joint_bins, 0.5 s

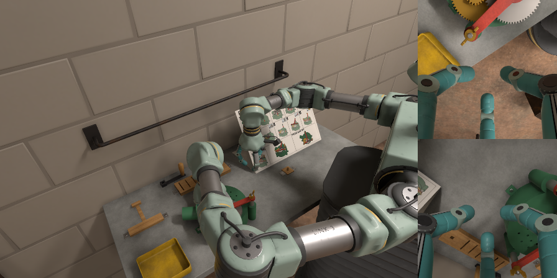R joints 86 7 -78 86 -139 126 137, 498 30 172, 0 0 -100, 23 97 0, 36, tips 0 -26 147, 22 13 147, -22 13 147. L joints 105 57 -100 105 -117 110 -109, 473 328 200, 0 0 -100, -50 -87 0, 36, tips 0 26 146, 22 -13 147, -23 -13 147. Torso joints 273. Base. Camera 128 724 876, 51 -62 -59, -81 -57 -10

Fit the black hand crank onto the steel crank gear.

127 141 126 130 130 124 119 65 128 128 128 128 128 128 128 128 128 128 128 128 128 128 128 128 64 128 128 128 128 128 128 128 128 128 128 128 128 128
